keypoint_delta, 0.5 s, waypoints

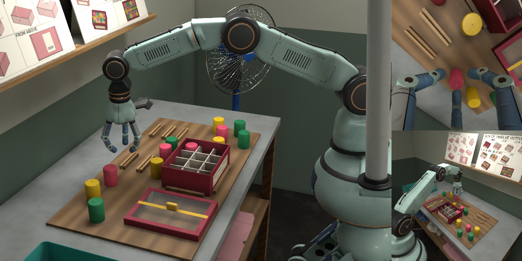R -215 648 1230, 1 100 0, -1 0 -100, 44, tips 0 -30 146, 26 15 146, -26 15 146. Base. Camera 776, 0 44 90, 100 0 0

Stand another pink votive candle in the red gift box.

R458526476503499506493500497t500501500i500500500m500500500
